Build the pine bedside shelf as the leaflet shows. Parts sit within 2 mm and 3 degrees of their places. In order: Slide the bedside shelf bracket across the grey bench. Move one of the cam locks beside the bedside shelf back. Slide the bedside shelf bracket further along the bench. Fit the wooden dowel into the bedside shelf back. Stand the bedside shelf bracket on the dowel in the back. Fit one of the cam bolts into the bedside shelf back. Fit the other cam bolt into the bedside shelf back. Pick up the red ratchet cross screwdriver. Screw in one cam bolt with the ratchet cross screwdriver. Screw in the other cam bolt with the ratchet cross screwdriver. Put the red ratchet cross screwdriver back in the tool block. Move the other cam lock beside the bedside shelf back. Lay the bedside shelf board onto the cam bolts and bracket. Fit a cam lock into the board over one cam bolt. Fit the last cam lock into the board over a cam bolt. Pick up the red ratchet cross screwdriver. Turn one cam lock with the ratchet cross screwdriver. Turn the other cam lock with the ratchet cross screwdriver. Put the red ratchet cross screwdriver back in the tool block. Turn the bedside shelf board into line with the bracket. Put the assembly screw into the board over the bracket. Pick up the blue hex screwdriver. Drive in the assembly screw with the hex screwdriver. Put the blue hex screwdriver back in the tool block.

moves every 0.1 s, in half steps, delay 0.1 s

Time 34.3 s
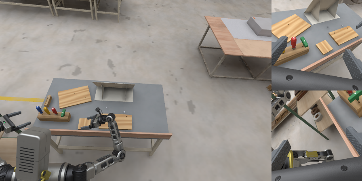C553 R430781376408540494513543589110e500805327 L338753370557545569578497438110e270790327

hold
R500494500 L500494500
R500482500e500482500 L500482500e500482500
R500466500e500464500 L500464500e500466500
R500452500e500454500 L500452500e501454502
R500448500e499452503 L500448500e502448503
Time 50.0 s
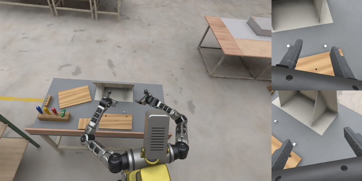C553 R536790450456563564569479569102e623784394 L480791437526576560592500460055e441785346

R401562462501492494500 L460528485495502503500
R404566459495490496500 L454532484492502503500
R407572456488490496500 L449536482492500503500
R409576453482488494500 L454534484493500504500
R416580451481488495500 L463528485495502503500
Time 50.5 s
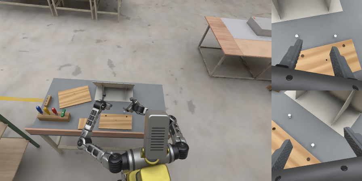C553 R510807439456567560563476574102e602791394 L468800433525580555591500458055e436786339

R423588449476486496500 L462530484495502503500
R430590447474486495500 L452536480493502504500
R442584452474486495500 L452534483493502504500
R455576457474488495500 L457530484494500501500
R470560467477490498500 L461528487494500501500
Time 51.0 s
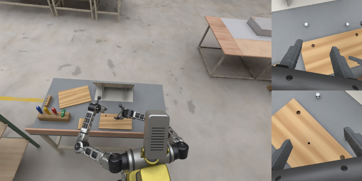C553 R490830425454580538552490585102e585796388 L456809428523584550590501457055e433786333

R480542475486492500500 L459530483495502503500
R490522487493496500500 L455534481493502504500
L451536481493502504500
R500500500 L457532484493502504500
L464528487495500503500
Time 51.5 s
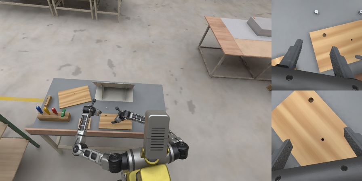C553 R485840420453585525547500588102e580797385 L444817423522587545590500456055e431786328

L457530484495500503500
L450536480493502504500
L453534482492502503500
L460530485494502501500
L461528487495502503500
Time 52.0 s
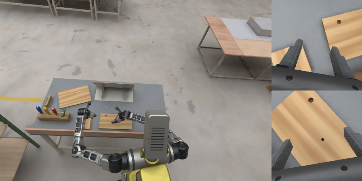C553 R485840420453585525547500588102e580797385 L433826419520590539589500454055e430786326

L456532482493500504500
L444540478492500505500
L436546476492502505500
L442540479493502504500
L457530484495502503500
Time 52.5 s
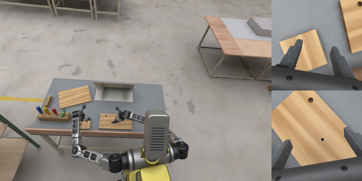C553 R485840420453585525547500588102e580797385 L419836413517593533588500453055e430787326

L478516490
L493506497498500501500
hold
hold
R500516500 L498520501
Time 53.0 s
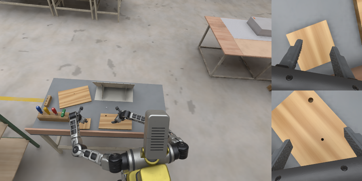C553 R485840420453585525547500588102e580797385 L413840411516594530588500452055e431787327

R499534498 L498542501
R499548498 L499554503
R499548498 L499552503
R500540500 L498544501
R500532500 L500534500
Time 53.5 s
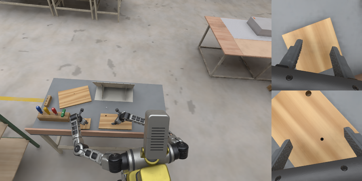C553 R485849420453585525548500588102e579800383 L413850412516594530588500452055e433790329

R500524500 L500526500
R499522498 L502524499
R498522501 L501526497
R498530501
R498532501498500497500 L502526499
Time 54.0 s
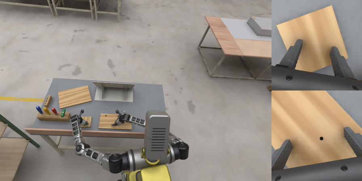C553 R485853420452584526547500588102e578802381 L413854412516594531588500452055e435791331

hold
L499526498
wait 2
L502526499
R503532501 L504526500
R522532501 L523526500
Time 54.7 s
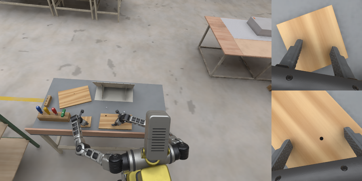C553 R485853420452584526547500588102e578802381 L413854412516594531588500453055e435792331

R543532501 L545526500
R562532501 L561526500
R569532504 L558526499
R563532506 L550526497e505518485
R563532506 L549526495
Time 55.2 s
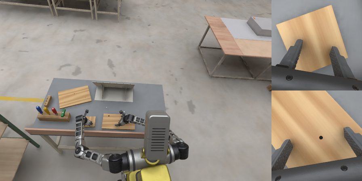C553 R494853419450583526546500589102e588805383 L424854412517593532588500453055e433793327

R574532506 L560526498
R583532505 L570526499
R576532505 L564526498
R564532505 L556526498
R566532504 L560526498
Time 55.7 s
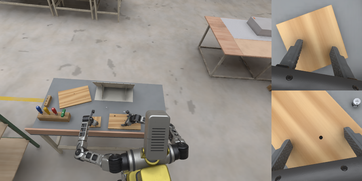C553 R509853420450583526546500589102e604806384 L438854413516594531588501453054e434795324

R573532504 L570526499
R578530504 L569526497
R575530503 L562526497
R568530503 L560526498
R562530501 L564526498
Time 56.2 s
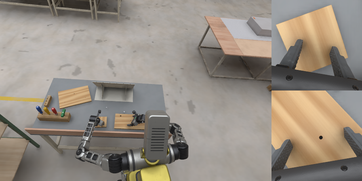C553 R524853421450583526547500589102e618806383 L452854413516594531588501453054e435797325

R572530502 L576526497
R586530503 L583526498
R596530504 L576526497
R596530504 L559526496
R584530502 L537526496
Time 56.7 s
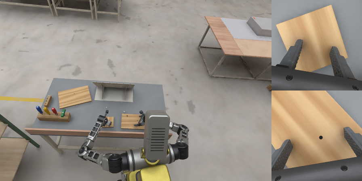C553 R541853422450583526547500588102e633804379 L469854414516593532588501453054e439801328

R564530500
R542530500
hold
hold
R519530500 L510524496
R537530503 L510512496
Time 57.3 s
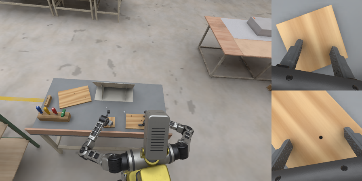C553 R550853422450583526547500588102e642801376 L471854414516593531588500453054e440801329

R558530506 L510498496497500502504
R571530512 L506490499495502503500
R571530515 L502484503493504504511
R562530520 L497490507489508509500
R555530527 L495500510481514514515
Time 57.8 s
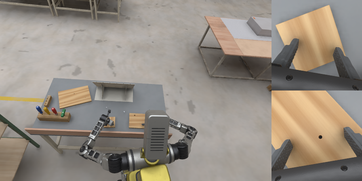C553 R560853425450583526546500589102e648797373 L472852413515595528587500451069e440801330

R556530541 L494504513474520519500
R560530552 L496504517470522521508
R553530552 L497502514474518519500
R544530544 L497502511481514514500
R539530544 L497510507490508506500
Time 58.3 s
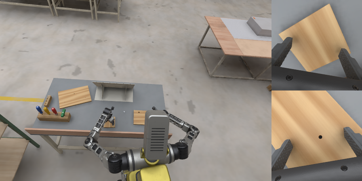C553 R571853435451583526546500589102e650794374 L471852416503600505578501437092e447797345

R542530549 L500518504497502502500
R545530554 L501522502
R545530554 L502522503
R540530548 L501520502
R536530543 L501524502
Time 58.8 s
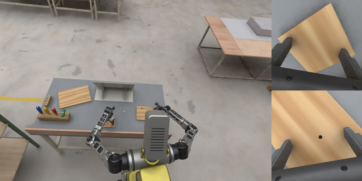C553 R578853448451583526546500589102e647794377 L470855417500600500576500435092e450797348

R538530550
R545530557
R541530555
R537530548
R535530544
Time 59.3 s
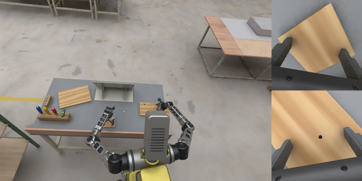C553 R586853461451584526547500589102e640793383 L470855417500600500576500435092e450797348

R537530545
R536530546
R533530541
R524530523
R514530508
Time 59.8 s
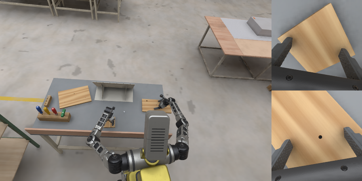C553 R593853473451584526547500589102e627790390 L470855417500600500576500435092e450797348

hold
hold
R511514503 L523524502500492500500
R511494503 L546524502500482500500
R508466502498502497497 L565526495498476501500
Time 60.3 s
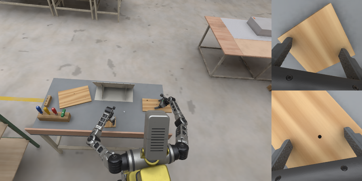C553 R594853474452584525547500588102e626790391 L474855418501600501578500438092e450797349

R498440501 L569526490498472501500
R497442502 L567526491500474500500
R499460503 L561526493500478500500e533528503
R501478502 L558526495500480500500
L558526495500480500500
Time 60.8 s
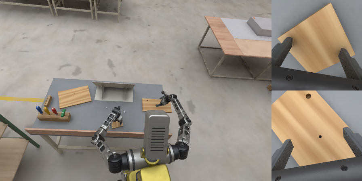C553 R595841474454585525547500588099e633786390 L489855417500600500590500456092e457801352

L560526494500478500500
L564526493500476500500
L560526494498478501500
L552526493498480501500
L557526493500478500500
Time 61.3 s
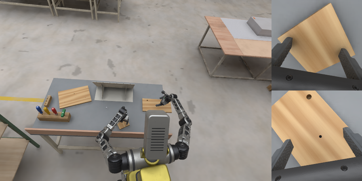C553 R595840474454585525547500588099e634785390 L504855417500600500597500474092e465804355

L566526492500476500500
L561526493498478501500
L552526493498482501500
L555526494500480500500
L561526493500476500500
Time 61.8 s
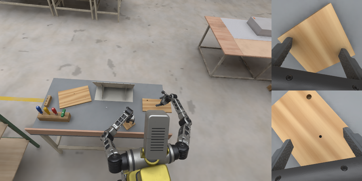C553 R595841474454585525547500588099e634785390 L517855417500600500600500492092e474806358

L561526493498476501500
L557526493498480501500
L554526492498480501500e535502507
L559526492500478500500e538500507
L567526494500474500500e552504503
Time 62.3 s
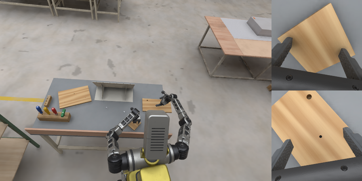C553 R595841474454585525547500588099e634785390 L532855416500600500599500512092e485806361

L575526491498472501500e562504501
L568526493498474501500e553496505
L554526492498480501500e538492507
L532526494498488501500e522496501
hold
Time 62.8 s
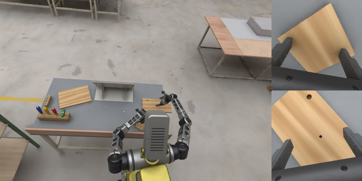C553 R595841474454585525547500588099e634785390 L548855416500600501595500532092e497803364

hold
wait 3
R499504503
R500506504
hold
hold
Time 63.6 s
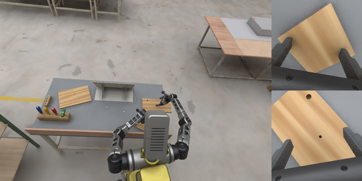C553 R595841474454585525547500588099e633785390 L548855416500600501595500532092e498803364

R499502503
hold
L501516494
L501498494
L501472497500498500497
L497444502e486476516
L482436513507498503486e475466520
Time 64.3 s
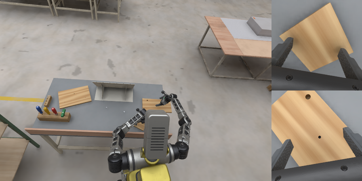C553 R595841474454585525547500588099e633785390 L548851415500600500594500533089e497802365

R498502501 L463446528511496507500e466468517
L445456541517494508479e462478512
R502500499 L434464553522494510500
R502500499 L434474553524494509487
L442486543519496507500
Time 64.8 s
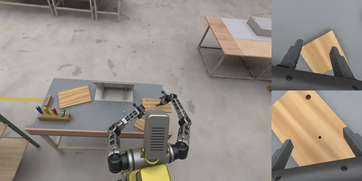C553 R595841474454585525547500588099e633785390 L535838425493599515593501537042e488795369

L454496536516496507492
L462500530513498506500
L458506531514496508493
L447516540519496507500
L437526546521494508500
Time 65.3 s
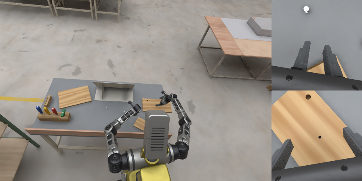C553 R595841474453585525547500588099e633785390 L523837434486595529591501541026e480793368

L434534548522494510500
L442536543520496509500e477500493
L457530534516496507500e482492497
L475518520511498503500e491500496
L490510506e496502498
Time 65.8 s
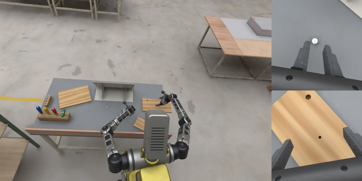C553 R595841474454585525547500588099e633785390 L508845445477587544589501545026e474794366

hold
hold
hold
L499520503500494500500e509500504
L499538506500490500500e516498507
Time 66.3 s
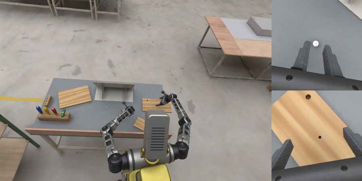C553 R595841474454585525547500588099e633785390 L507846446477586545589500545026e473794366

L499542506500492500500e517502504
L499536506500494500500
L497530507
L495524508
L496512505
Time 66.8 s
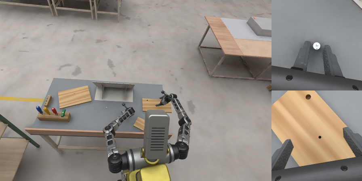C553 R595841474454585525547500588099e633785390 L506856447475587543586500550026e478795367

L498504501
hold
L500500500500500500474
hold
hold
hold
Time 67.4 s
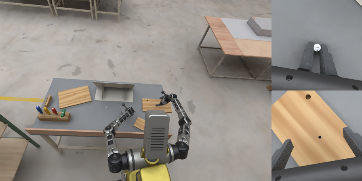C553 R595841474454585525547500588099e633785390 L506857448475587543586500550013e479795367

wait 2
R487500482493508497500 L500480500
R470502462487516494500 L500458500
R451502441480522491500 L497442499
R437500426475528490496 L492436495500504500500
R425496413474532488500 L480428494503514501500
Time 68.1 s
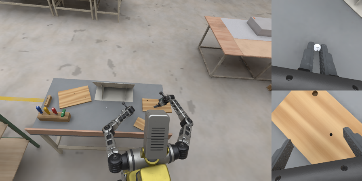C553 R589841467460589522556505582099e637786388 L506850448475587543587500550013e476793367

R418494405474534488500 L472426489506520501500
R414494400475534487500 L472436489504518500500
R414496400479532485497 L478452490503516501500
R417504401479532482500 L481458493503514501500
R418512402481534481500 L481458493503514501500
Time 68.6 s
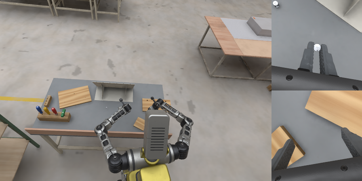C553 R568840441477597511579512560092e636785389 L500832445481585550593499537013e462786364

R429522412485532479500 L479456492503514501500
R441530424487528480500 L480456491503514501500
R457532442489522483500 L481460493503514501500
R471528461492516486500 L484460493503514501500
R486516481 L481456493503514501500
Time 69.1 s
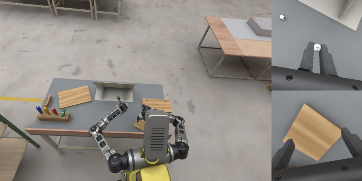C553 R550846419497600502593502536092e620790392 L495821443488583554597499524013e453782360

R496506493 L480454491503514501500
L480458491503512501500
L483460492503512501500
L483458492504514500500
L480454491504516500500
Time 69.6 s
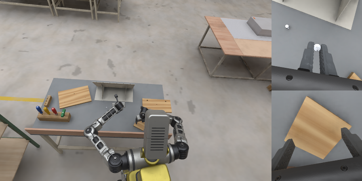C553 R549849417500600501595500532092e617791392 L490809441494581558599499512013e446777356

L480456491503514501500
L483462492503512501500
R500500500 L481458493503512501500
L479452492503514501500
L480456491503514501500
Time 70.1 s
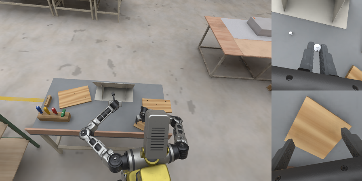C553 R549849417500600500595500532092e617791392 L485797438501579561600499499013e440773351

L483462492503514501500
L480452491503516501500
L476442489504518500500
L475444487504518500500
L479456489503514501500
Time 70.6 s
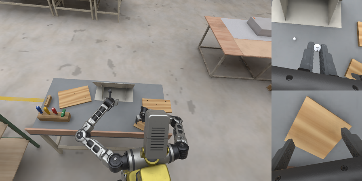C553 R549849417500600500595500532092e617791393 L480784435510578562599500484013e435768346

L490476495
L497492499500502500500
hold
hold
hold
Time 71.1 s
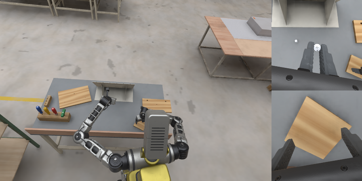C553 R549848417500600500595500532092e617791392 L477778434514577563597500477013e434766344

hold
R499498498
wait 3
R501516497499500498500
R501530497
R501534497
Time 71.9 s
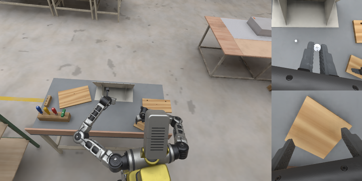C553 R549849416500600500595500532092e617792392 L477778434514577562597500477013e434766344

R499528498
R501524497
R503520498
R521522499500490500500
R540522501499478498500
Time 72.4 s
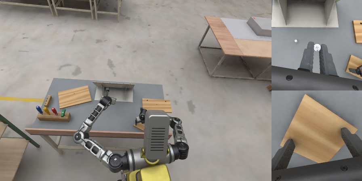C553 R548855416500600500595500532092e616794391 L477778434514577563597500477013e434766344

R564522500497470499500
R573522497497464499500
R575522496499460498500
R575522496499462498500
R565522495497470499500
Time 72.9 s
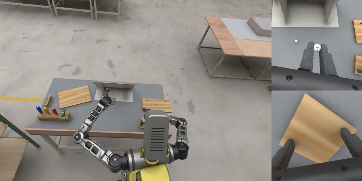C553 R562855416499600501582500558091e629791389 L477778434515577563597500477013e434766344

R553522495497476499500
R553522495498476497500
R561520495498474497500
R558520495498476497500
R551520494499478498500
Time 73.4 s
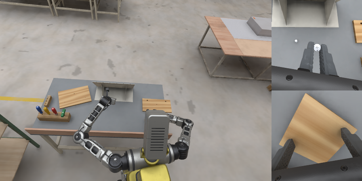C553 R575855416499600501565500576091e640788386 L477778434515577563597500477013e434766344

R552520493499476498500
R558520495498472497500
R556520496498474497500
R552520496498478497500
R558520495498474497500
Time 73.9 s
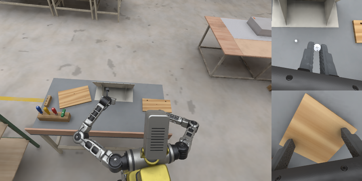C553 R586855416499600501546500589091e649785381 L477778434515577563597500477013e434766344

R567520494498468497500
R565520495499470498500
R555520494499476498500
R536520494498486497500
R520520495498494497500
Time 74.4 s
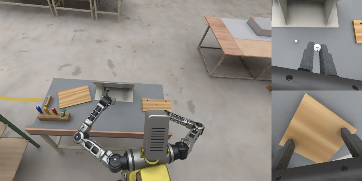C553 R599855415499600500523500597091e657781375 L477778434515577563597500477013e434766344

hold
hold
R528520496
R546520495
R552520496499496498500
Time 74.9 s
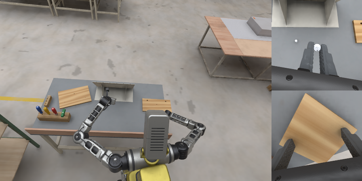C553 R603855416500600500521500598091e658780374 L477778434515577563597500477013e434766344

R552520496
R549520495499498498500 L499502503
R546518495499498498500
R535510495
R517502497
